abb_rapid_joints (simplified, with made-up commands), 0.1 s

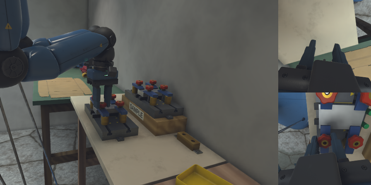R joints -32 -6 114 0 -108 -69, 343 -49 807, 0 0 -100, 98 20 0, 30. L joints 9 -4 114 0 -110 -130, 398 266 820, 0 0 -100, -86 52 0, 40. Torso joints 671. Base. Camera 141 -702 1046, 45 85 -27, 89 -45 8
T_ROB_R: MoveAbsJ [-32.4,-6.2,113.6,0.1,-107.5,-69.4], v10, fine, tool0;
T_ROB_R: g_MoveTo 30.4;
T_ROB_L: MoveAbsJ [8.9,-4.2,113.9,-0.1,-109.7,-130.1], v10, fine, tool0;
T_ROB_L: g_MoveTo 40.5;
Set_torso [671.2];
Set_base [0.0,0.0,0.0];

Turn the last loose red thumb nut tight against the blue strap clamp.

T_ROB_R: MoveAbsJ [-32.4,-6.1,114.0,0.1,-108.0,-71.1], v20, fine, tool0;
T_ROB_R: g_MoveTo 0.0;
T_ROB_L: MoveAbsJ [8.9,-4.2,114.0,-0.1,-109.7,-130.1], v10, fine, tool0;
Set_base [0.1,0.0,0.0];
